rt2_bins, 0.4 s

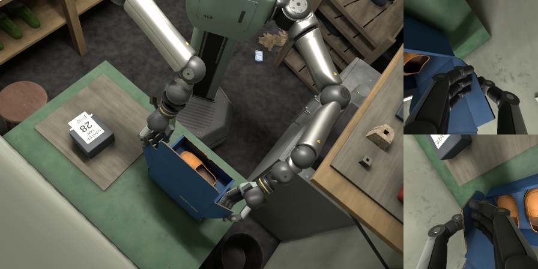R 643 -132 229, 43 -25 -87, -52 72 -46, 1, tips 0 -11 145, 23 6 146, 0 8 146, -23 10 147. L 793 174 176, 61 -59 -52, 78 38 49, 6, tips 0 19 144, 23 -4 146, 0 -5 146, -23 -5 145. Base. Camera 1019 -38 1197, -43 7 -90, -21 96 17

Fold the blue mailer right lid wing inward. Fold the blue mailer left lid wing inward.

0 123 137 128 136 133 74 255 128 128 128 128 128 128 128 128 128 128 128 128 116 127 129 129 138 174 255 128 127 127 128 129 129 128 128 128 128 128 128 128 128 128
